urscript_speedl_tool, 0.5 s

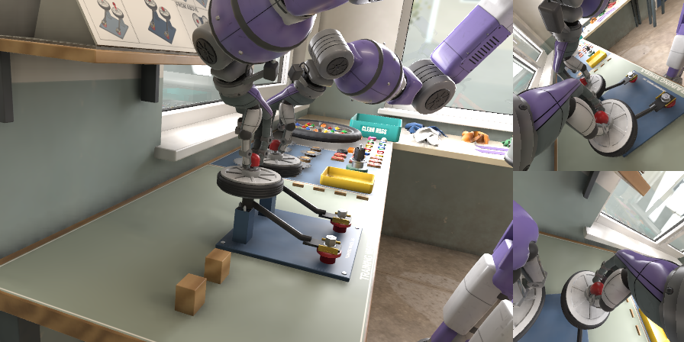R 60 181 859, 0 100 1, -62 0 79, 24, tips 16 27 123, 24 65 125, 5 66 126, -10 43 56. L 9 180 719, 0 100 -1, -44 -1 -90, 24, tips 17 -26 125, 24 -65 126, 6 -65 125, -10 -43 56. Base. Camera 349, 3 27 96, 99 -10 0

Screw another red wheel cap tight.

speedl(in_tool([0.001, 0.000, -0.001, 0.00, 0.00, -1.34]), a=5) # right
rq_move(153) # right
set_thumb([-0.001, -0.011, 0.001]) # right
set_index([-0.001, 0.014, 0.000]) # right
set_middle([0.002, 0.014, -0.002]) # right
set_ring([0.000, -0.004, 0.018]) # right
speedl(in_tool([0.002, -0.001, 0.002, 0.00, 0.00, -1.34]), a=5) # left
rq_move(153) # left
set_thumb([-0.002, 0.011, 0.000]) # left
set_index([-0.001, -0.018, -0.001]) # left
set_middle([0.000, -0.013, 0.000]) # left
set_ring([0.000, 0.005, 0.019]) # left
set_base([0.000, 0.000, 0.000])
